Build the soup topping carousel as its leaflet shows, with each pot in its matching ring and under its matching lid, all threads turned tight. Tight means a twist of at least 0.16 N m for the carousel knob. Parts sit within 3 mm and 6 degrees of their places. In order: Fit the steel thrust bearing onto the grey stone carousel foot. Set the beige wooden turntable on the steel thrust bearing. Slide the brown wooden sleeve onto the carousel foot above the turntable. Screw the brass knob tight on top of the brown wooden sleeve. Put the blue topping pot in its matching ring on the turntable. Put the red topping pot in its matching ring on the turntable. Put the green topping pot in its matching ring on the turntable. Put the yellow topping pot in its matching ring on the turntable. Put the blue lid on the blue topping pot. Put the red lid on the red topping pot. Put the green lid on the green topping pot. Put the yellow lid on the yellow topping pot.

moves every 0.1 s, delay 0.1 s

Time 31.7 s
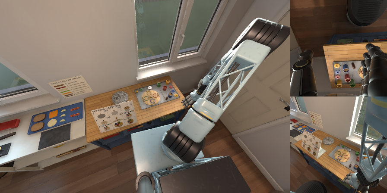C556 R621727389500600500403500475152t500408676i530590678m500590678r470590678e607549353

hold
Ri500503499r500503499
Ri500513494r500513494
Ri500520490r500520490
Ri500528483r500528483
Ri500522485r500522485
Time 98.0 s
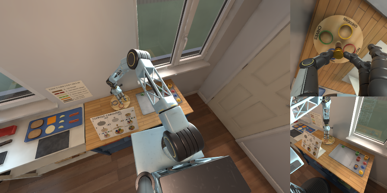C556 R418750421500600500573500431027t500473676i530595677m500523678r470603673e489596386

R500500499500541500500
R501500499500552500500
R501499499501552500500
R501499500501553500500
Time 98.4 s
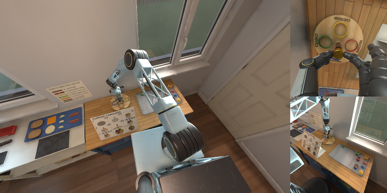C556 R418750421500600500536500407027t500473676i530595677m500523678r470603673e485594383

R501499499500554500500
R501499499500555500500
R501499499500555500500
R501499499500555500500e477494483
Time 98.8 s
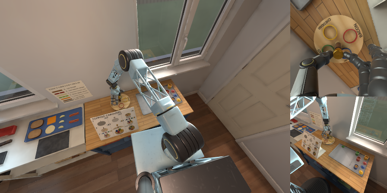C556 R417751421500600500453500412027t500473676i530595677m500523678r470603673e475591376

R501499499500556500500
R501499498500557500500
R501499498500557500500
R501499498500557500500
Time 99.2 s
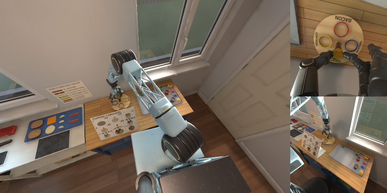C556 R418751421500600500408500462027t500473676i530595677m500523678r470603673e469589371

R501499498500557500500
R500499497500557500500
R500499497500557500500
R500499497500557500500
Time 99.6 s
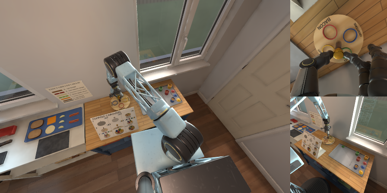C556 R418751421499600500408499540027t500473676i530595677m500524678r470603673e461589365

R499499497500556500500e477504479
R499498498500555500500
R499498498500555500500
R499499498500554500500
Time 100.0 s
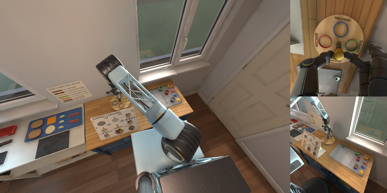C556 R418751421500600500464500593027t500474676i530595677m500524678r470603673e453591357

R499499499500553500500
R499498499500553500500
R499498499500552500500
R499498499500552500500e483510481
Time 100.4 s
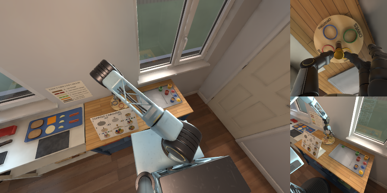C556 R418751421500600500538500593027t500474676i530595677m500525678r470603673e446594351

R499498499500551500500
R499499499501550500500
R499498499501549500500e483513480
R499498499500549500500
